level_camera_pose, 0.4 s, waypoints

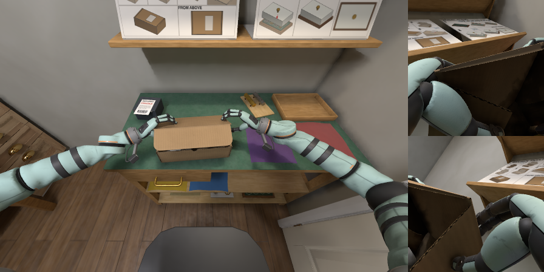R 90 392 367, -80 57 18, -47 -78 41, 40, tips 12 13 105, 18 66 106, 4 66 106. L -125 396 346, 76 58 31, -39 78 -49, 49, tips 13 -7 105, 18 -69 105, 3 -67 105. Base. Head 0 43. Camera 537, 0 79 62, 100 0 0
R523598342420557518453422541040t500500500i500500500m500500500 L469599336576558531461578451049t500500500i500500500m500500500 B500500500 E500500

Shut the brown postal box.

R523598342420557518454422541039t500502500i500501500 L469600337576557532461578452046t500498500i500503500 E499500
